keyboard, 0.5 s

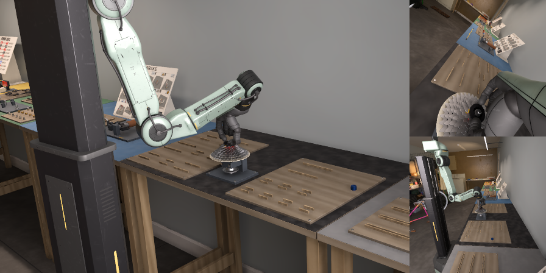R 42 576 1773, 0 100 0, -48 0 88, 18, tips 22 30 129, 23 82 130, 8 52 89, -13 48 80. Base. Camera 691, -2 29 96, 100 8 0

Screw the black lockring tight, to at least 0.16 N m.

> f1 e33 x15 thumb 0 7 -2 index 2 -5 -2 middle 0 0 -8 ring 0 0 -6
